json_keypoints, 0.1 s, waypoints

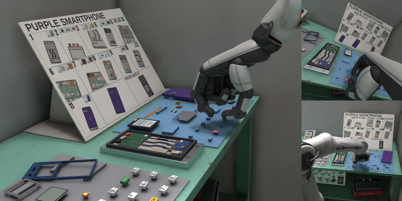R 530 -103 798, 5 17 -98, 98 -21 2, 7, tips 24 46 154, 25 87 156, 9 62 105, -14 57 94, -30 55 85. Base. Camera 281 654 1098, 47 -83 -30, -88 -47 -5
{"arm": {"points": [523.0, -123.4, 916.1, 516.4, -99.9, 797.8, 542.8, -105.4, 798.3], "thumb": [24.5, 46.1, 154.5], "index": [25.0, 86.9, 156.4], "middle": [8.9, 61.8, 105.5], "ring": [-13.7, 57.1, 93.8], "little": [-30.1, 55.5, 84.8]}, "base": [0.0, 0.0, 0.000]}

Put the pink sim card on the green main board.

{"arm": {"points": [523.1, -120.2, 911.7, 516.9, -96.8, 793.4, 542.5, -102.1, 793.9], "thumb": [24.6, 46.2, 154.5], "index": [24.9, 86.1, 155.8], "middle": [8.7, 62.0, 105.8], "ring": [-13.7, 57.0, 93.1], "little": [-29.4, 55.4, 84.8]}, "base": [0.0, 0.5, 0.000]}
